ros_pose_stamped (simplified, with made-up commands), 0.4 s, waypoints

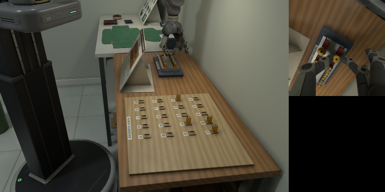R 407 568 892, 0 0 -100, 53 85 0, 19, tips 0 -23 175, 30 95 176, 0 19 178, -30 95 177. Base. Camera 842 -622 1372, -38 76 -53, 89 45 0
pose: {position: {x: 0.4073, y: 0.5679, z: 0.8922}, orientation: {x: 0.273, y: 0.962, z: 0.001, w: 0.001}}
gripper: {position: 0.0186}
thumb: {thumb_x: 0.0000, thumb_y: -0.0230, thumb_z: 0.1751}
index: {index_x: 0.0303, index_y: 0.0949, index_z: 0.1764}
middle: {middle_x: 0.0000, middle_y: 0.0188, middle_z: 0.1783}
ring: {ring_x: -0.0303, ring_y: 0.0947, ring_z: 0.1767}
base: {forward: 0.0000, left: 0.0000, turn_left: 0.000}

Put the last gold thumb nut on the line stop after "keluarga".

pose: {position: {x: 0.4075, y: 0.5681, z: 0.8981}, orientation: {x: 0.273, y: 0.962, z: 0.001, w: 0.001}}
gripper: {position: 0.0219}
thumb: {thumb_x: 0.0000, thumb_y: -0.0260, thumb_z: 0.1753}
index: {index_x: 0.0303, index_y: 0.0957, index_z: 0.1759}
middle: {middle_x: 0.0000, middle_y: 0.0212, middle_z: 0.1786}
ring: {ring_x: -0.0303, ring_y: 0.0946, ring_z: 0.1768}
base: {forward: 0.0001, left: 0.0000, turn_left: 0.000}
